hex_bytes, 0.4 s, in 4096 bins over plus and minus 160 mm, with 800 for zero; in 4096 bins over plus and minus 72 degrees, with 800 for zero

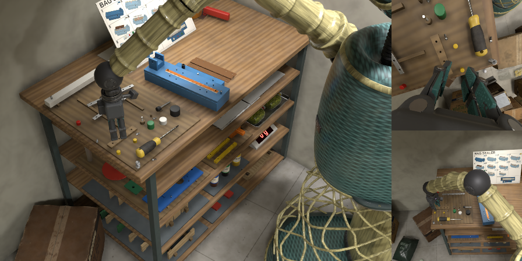R -254 1179 1199, 1 100 1, 25 0 -97, 34. Base. Camera 1276, 0 70 71, 100 0 0

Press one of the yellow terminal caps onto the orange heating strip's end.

6A18F39818007FF78CB1E800800800
